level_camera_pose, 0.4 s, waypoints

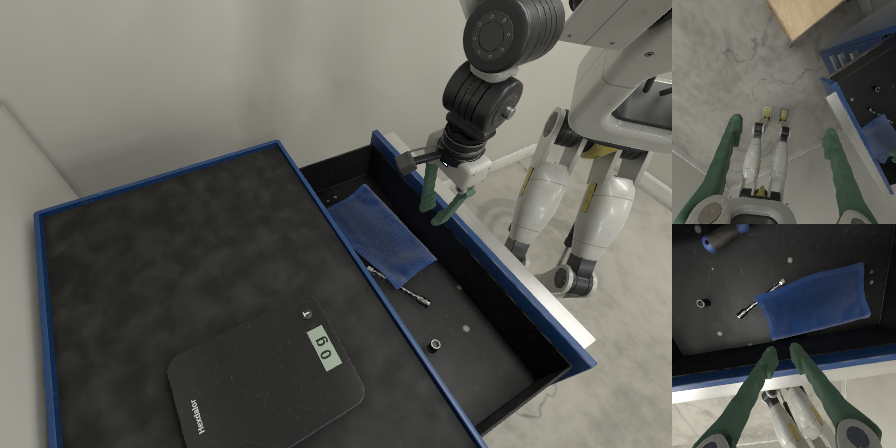R 216 500 414, 4 100 3, -49 -1 87, 20. L 583 337 169, 2 100 8, -96 0 27, 124. Camera 668, 5 80 60, 100 -6 0
R554625354504600503451499587020 L646584292502600508404500527124

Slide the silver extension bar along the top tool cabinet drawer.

R569637320491598518453480586020
